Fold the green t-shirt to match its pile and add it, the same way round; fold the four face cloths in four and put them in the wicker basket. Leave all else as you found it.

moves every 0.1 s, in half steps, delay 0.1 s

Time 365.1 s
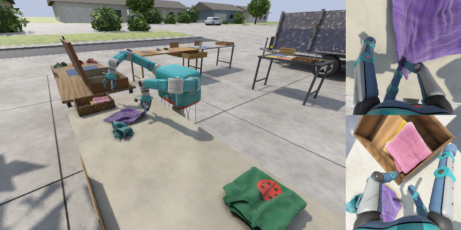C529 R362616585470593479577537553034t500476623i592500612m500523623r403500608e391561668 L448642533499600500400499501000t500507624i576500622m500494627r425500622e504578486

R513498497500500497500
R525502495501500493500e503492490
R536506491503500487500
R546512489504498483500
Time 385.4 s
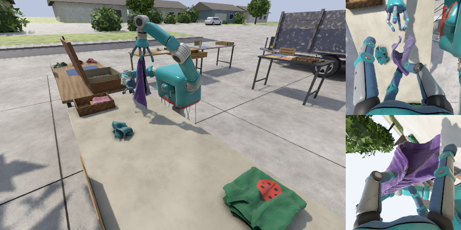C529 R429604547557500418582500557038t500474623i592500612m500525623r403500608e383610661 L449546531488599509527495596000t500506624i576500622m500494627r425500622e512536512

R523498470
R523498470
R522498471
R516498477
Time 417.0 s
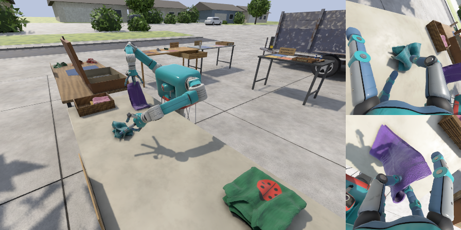C529 R415611595500600500455500589002t500487621i576500622m500502624r424500622e401547665 L436626453424555533449417522040t500527623i595500610m500473623r404500608e537586476

hold
R500492503500502500500
R498486506500504500500
R495476509499508502500
R491466514499512502500
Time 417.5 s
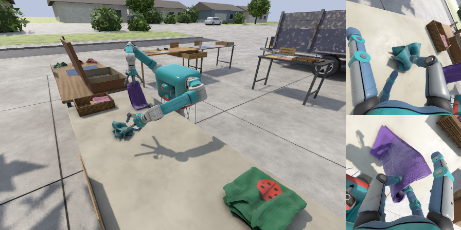C529 R414610595500600500457500590002t500487621i576500622m500502624r424500622e401547666 L436626453424555533449417522040t500527623i595500610m500473623r404500608e537586476

R487452518499518502500
R484446523499520502500
R478444523499524502500
R477444525499526502500e517486530
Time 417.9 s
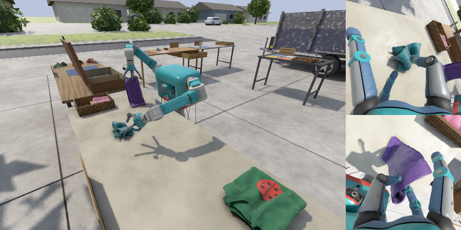C529 R411600599499600499470501595002t500487621i576500622m500502624r424500622e403545671 L436626453424555533449417522040t500527623i595500610m500473623r404500608e537586476

R474450525496528502500
R474456525495530503500 L502496501
R470460527495534503500
R467462524493538505500
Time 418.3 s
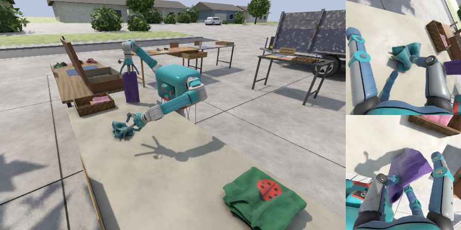C529 R404590604496600496492504600002t500487621i576500622m500502623r424500622e405543678 L436626453424555533449417522040t500527623i595500610m500473623r404500608e537586476

R464464524493538505500
R464466524493538505500
R464472522493538505500
R462476518492538504500
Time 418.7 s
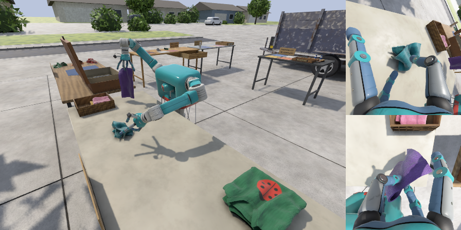C529 R396583609491599493521509597002t500487621i576500622m500502623r424500622e407543684 L436626453424555533449417522040t500527623i595500610m500473623r404500608e537586476

R464482512491536505500e507496514
R465486507492536506500
R467490501491534505500
R467494499489530504500
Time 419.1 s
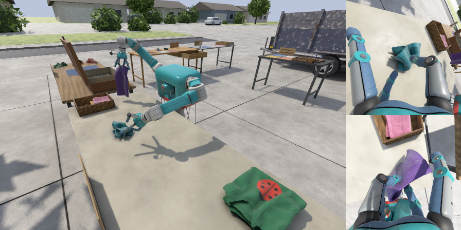C529 R388580611485598490546516587001t500487621i576500622m500502623r424500622e408543687 L436626453424555533449417522040t500527623i595500610m500473623r404500608e537585476

R466496497489528504500
R465496494489526504500
R464496490489526504500
R461496488488526505500
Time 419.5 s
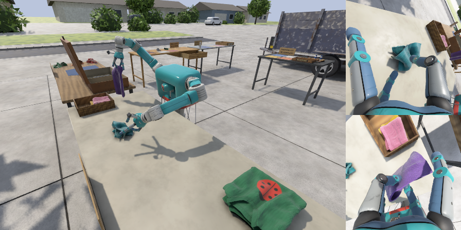C529 R380579610480597485563525574001t500487621i576500622m500502623r424500622e407543687 L436626453424555533449417522040t500527623i595500610m500473623r404500608e537586476

R463496485489524504500
R468496486489522504500
R475496487492520504500
R481496489493516502500e503494487
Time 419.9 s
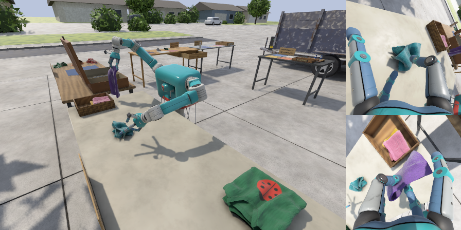C529 R371579607474595481574532559001t500487621i576500622m500501623r424500622e406544685 L436626453424555533449417522040t500527623i595500610m500473623r404500608e537586476

R488498493496510502500
R494496495496506502500
hold
R502498501500500500500
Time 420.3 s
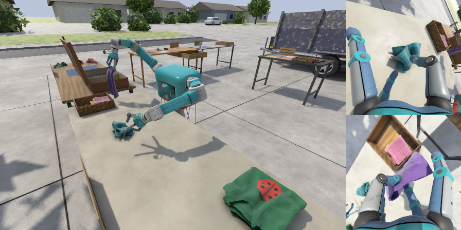C529 R368579605472594480578535553001t500487621i576500622m500501623r424500622e407543683 L436626453424555533449417522040t500527623i595500610m500473623r404500608e537586476

R502498501
hold
R502496501
hold
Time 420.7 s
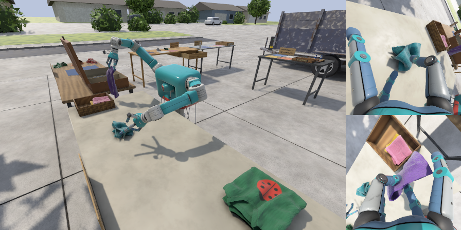C529 R368579605472594480577534553001t500487621i576500622m500501623r424500622e407543683 L436626453424555533449417522040t500527623i595500610m500473623r404500608e537586476

hold
hold
hold
hold
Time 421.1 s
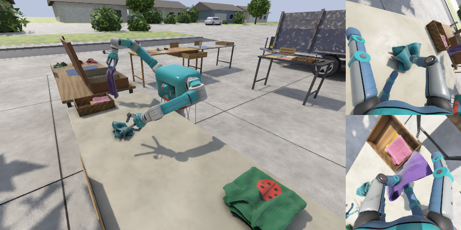C529 R368579605472594480577534553001t500487621i576500622m500501623r424500622e407543683 L436626453424555533449417522040t500527623i595500610m500473623r404500608e537586476

hold
hold
hold
hold
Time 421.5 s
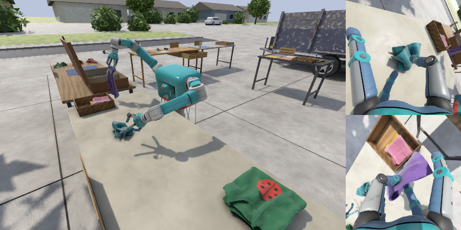C529 R368579605472594480577534553001t500487621i576500622m500501623r424500622e407543683 L436626453424555533449417522040t500527623i595500610m500473623r404500608e537586476

hold
hold
hold
hold
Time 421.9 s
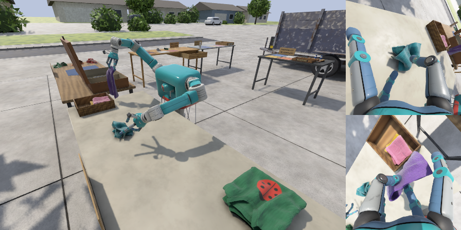C529 R368579605472594480577534553001t500487621i576500622m500501623r424500622e407543683 L436626453424555533449417522040t500527623i595500610m500473623r404500608e537586476

hold
hold
hold
hold
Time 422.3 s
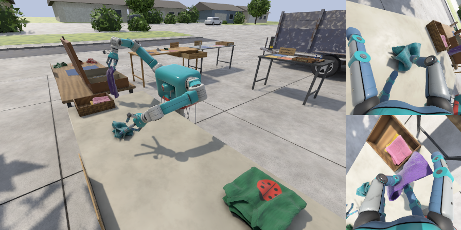C529 R368579605472594480577534553001t500487621i576500622m500501623r424500622e407543683 L436626453424555533449417522040t500527623i595500610m500473623r404500608e537586476

hold
hold
hold
hold
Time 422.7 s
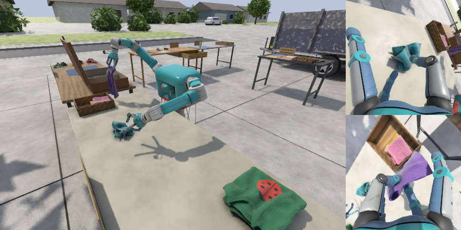C529 R368579605472594480577534553001t500487621i576500622m500501623r424500622e407543683 L436626453424555533449417522040t500527623i595500610m500473623r404500608e537586476

hold
hold
hold
hold
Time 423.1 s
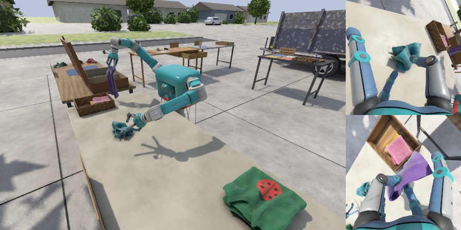C529 R368579605472594480577534553001t500487621i576500622m500501623r424500622e407543683 L436626453424555533449417522040t500527623i595500610m500473623r404500608e537586476

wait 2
R500498500
R497500497
R492502494
R486506491499500502500
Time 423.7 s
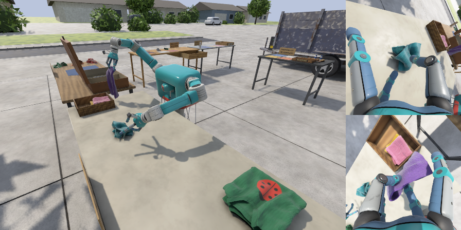C529 R368580604472594480577534553001t500487621i576500622m500501623r424500622e406543682 L436626453424555533449417522040t500527623i595500610m500473623r404500608e537586476

R480508486497500503500
R476510482497500503500
R468514479496500505500
R465516476496500505500
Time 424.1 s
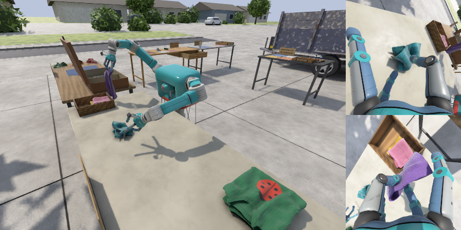C529 R363582601470593479577536553001t500487621i576500622m500501623r424500622e405544679 L436626453424555533449417522040t500527623i595500610m500473623r404500608e537586476

R464514475496502505500
R462514473498502506500
R462514473496500507500
R461514475494500508500
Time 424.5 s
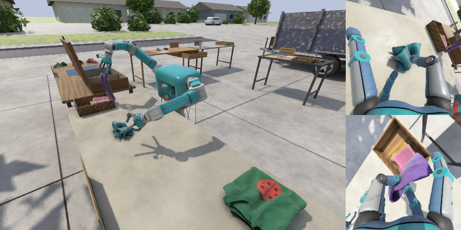C529 R354586595467591477576540552001t500487621i576500622m500501623r424500622e402546673 L436626453424555533449417522040t500527623i595500610m500473623r404500608e537586476

R461514475492500509500
R462512473494500510500e492506475
R464510472494500510500
R462508473492500509500
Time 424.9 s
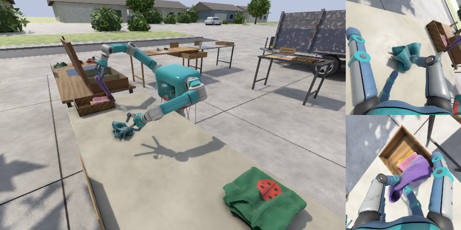C529 R345590589461588473573548550001t500486621i576500622m500501623r424500622e399548668 L436626453424555533449417522040t500527623i595500610m500473623r404500608e537586476

R461506475492500509500
R462502473493500512500
R464498472493500512500
R461496472490500512500
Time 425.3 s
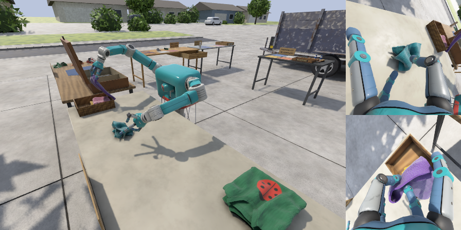C529 R336591582454583468568556547001t500486622i576500622m500501623r424500622e397551663 L436626453424555533449417522040t500527623i595500610m500473623r404500608e537586476

R459496474490500512500
R462498476493500512500
R468496476493500512500
R471496478494500510500
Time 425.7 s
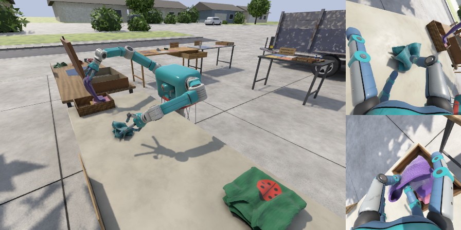C529 R327592576448577463563564544002t500486622i576500622m500501623r424500622e396555657 L436626453424555533449417522040t500527623i595500610m500473623r404500608e537586476

R476496485494502508500
R483498489495502506500
R488496493
R493496496
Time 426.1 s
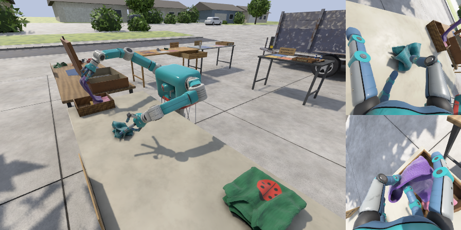C529 R322591573443572461560569541002t500486622i576500622m500501623r424500622e395557653 L436626453424555533449417522040t500527623i595500610m500473623r404500608e537586476

R498496499499500502500
hold
hold
hold
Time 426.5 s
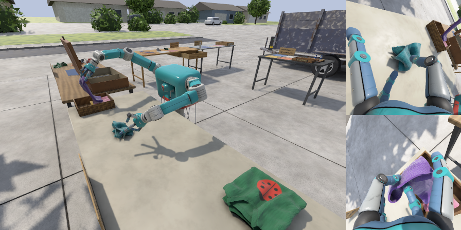C529 R321591572443572461559570540002t500486622i576500622m500501623r424500622e394558652 L436626453424555533449417522040t500527623i595500610m500473623r404500608e537586476

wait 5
R498498499
R494498495497500503500
R483498489496500505500
R476498485495500506500
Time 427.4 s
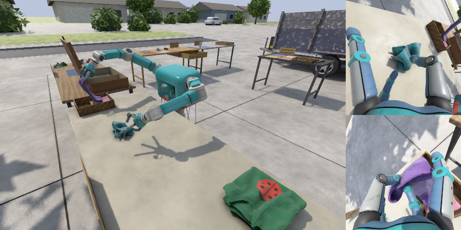C529 R320592571442571460559571540002t500486622i576500622m500501623r424500622e394559651 L436626453424555533449417522040t500527623i595500610m500473623r404500608e537586476

R474500481495500509500
R476502479494500510500
R477502481494500510500
R476504482492500509500
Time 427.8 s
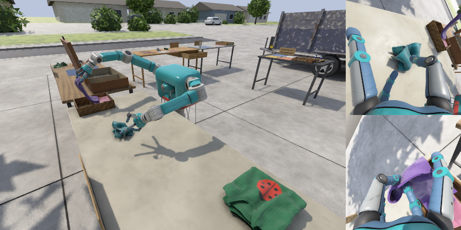C529 R314592567438565457554576537002t500486622i576500622m500501623r424500622e393562646 L436626453424555533449417522040t500527623i595500610m500473623r404500608e537586476

R477510484494500508500
R477516484495500506500
R480518486496500507500
R485520487496500507500
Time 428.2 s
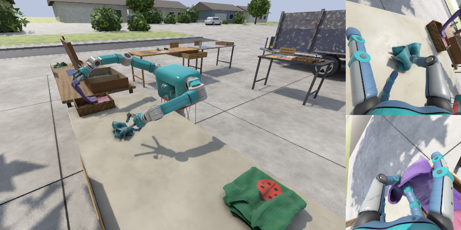C529 R308596563434560455550580534002t500486622i576500622m500501623r424500622e393568641 L436626453424555533449417522040t500527623i595500610m500473623r404500608e537586476

R491514492496500505500
R495510496
R497502500499500502500
hold
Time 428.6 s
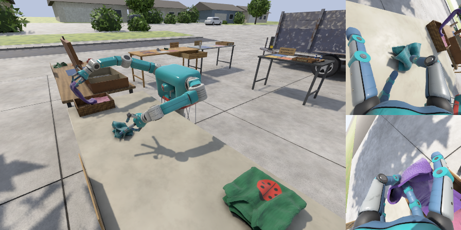C529 R306599561433558453548582532002t500486622i576500622m500501623r424500622e392571639 L436626453424555533449417522040t500527623i595500610m500473623r404500608e537586476

hold
hold
hold
hold
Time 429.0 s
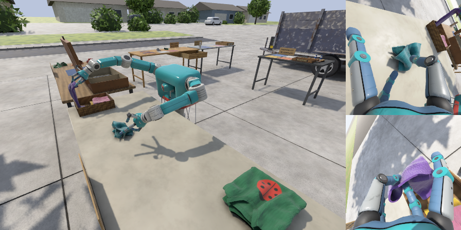C529 R306599561433557453547582532002t500486622i576500622m500501623r424500622e392572639 L436626453424555533449417522040t500527623i595500610m500473623r404500608e537586476

hold
R502494501
hold
hold
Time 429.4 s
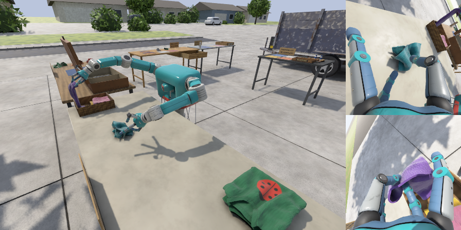C529 R306599561433557453547582532002t500486622i576500622m500501623r424500622e392571639 L436626453424555533449417522040t500527623i595500610m500473623r404500608e537586476

hold
hold
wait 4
R503492503
R503488503
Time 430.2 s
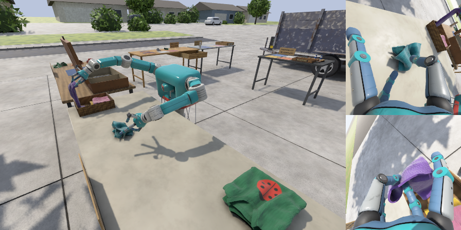C529 R306599561433557453547582532002t500486622i576500622m500501623r424500622e392571639 L436626453424555533449417522040t500527623i595500610m500473623r404500608e537586476

R502478504
R502470504
R506460505
R508454506501500498500
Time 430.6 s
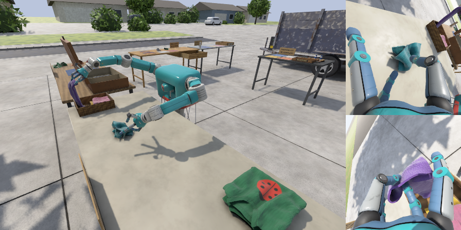C529 R306594562433557453547582532002t500486622i576500622m500501623r424500622e393570638 L436626453424555533449417522040t500527623i595500610m500473623r404500608e537586476

R511448512
R515448513
R518450515
R523454516501500498500
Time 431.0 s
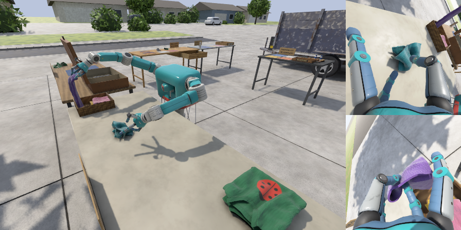C529 R309584564433558454548581533002t500486622i576500622m500501623r424500622e394566639 L436626453424555533449417522040t500527623i595500610m500473623r404500608e537586476

R526462519504500495500
R530466520505500491500
R536470525506500490500
R542474530507500488500e514462530
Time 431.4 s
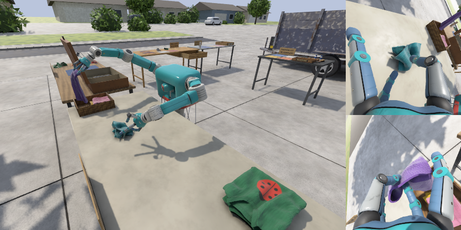C529 R314577568436563456552578535002t500486622i576500622m500501623r424500622e396560644 L436626453424555533449417522040t500527623i595500610m500473623r404500608e537586476

R550476534507500488500e515462538
R553478537507500488500e511466543
R550486537510500488500
R547492534510500488500
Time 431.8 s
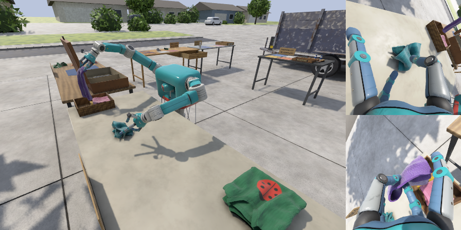C529 R325573575442570460558571539001t500486622i576500622m500501623r424500622e398552652 L436626453424555533449417522040t500527623i595500610m500473623r404500608e537586476

R550496534507500488500
R551496535507500488500
R554498538509500486500
R554500535509500486500
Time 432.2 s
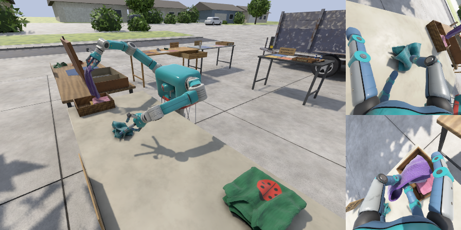C529 R336572583448578464564563544001t500486622i576500622m500501623r424500622e400547661 L436626453424555533449417522040t500527623i595500610m500473623r404500608e537586476

R548500533507500488500
R541500529507500488500
R529502519507498488500
R518506510509498489500
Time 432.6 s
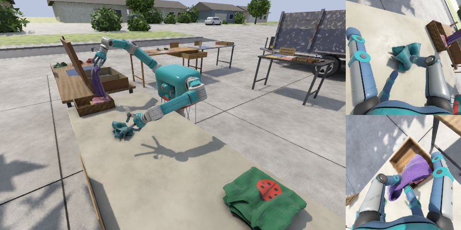C529 R346573589456584469570554547001t500486622i576500622m500501623r424500622e402545668 L436626453424555533449417522040t500527623i595500610m500473623r404500608e537586476

R506514505506500492500
R503522503
R502524501
R500524500
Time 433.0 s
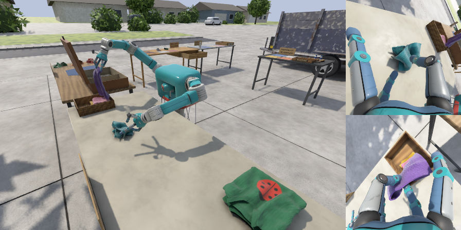C529 R347578590460587472572549549001t500487622i576500622m500501623r424500622e402546668 L436626453424555533449417522040t500527623i595500610m500473623r404500608e537586476

R494522495499500502500
R485518490497500503500
R476514485496500505500
R470512480496500505500
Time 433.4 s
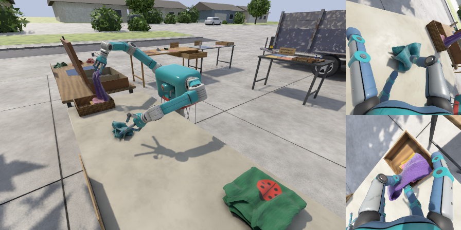C529 R344583588459586471571551549001t500487622i576500622m500501623r424500622e400548668 L436626453424555533449417522040t500527623i595500610m500473623r404500608e537586476

R470512477498500506500
R470510477496500507500e496508473
R470510480495500506500e495508478
R471508481494500508500
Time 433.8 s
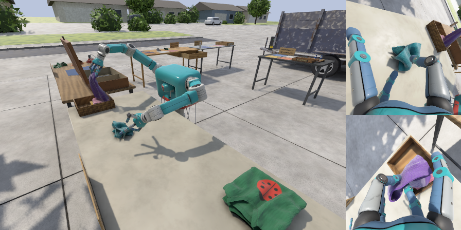C529 R337586583455584469569555548001t500486622i576500622m500501623r424500622e398550662 L436626453424555533449417522040t500527623i595500610m500473623r404500608e537586476

R473508482494502508500
R473508482495502509500
R473508480495500509500
R474508481494500508500
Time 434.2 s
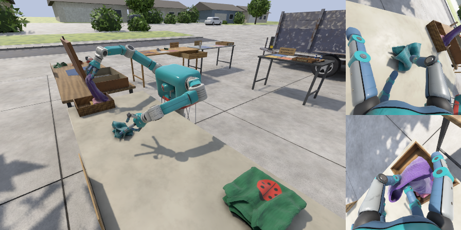C529 R331589579450580466566561545001t500486622i576500622m500501623r424500622e397552658 L436626453424555533449417522040t500527623i595500610m500473623r404500608e537586476

R476504485494500508500
R480502486496500507500
R483500489496500505500
R489500491496500505500
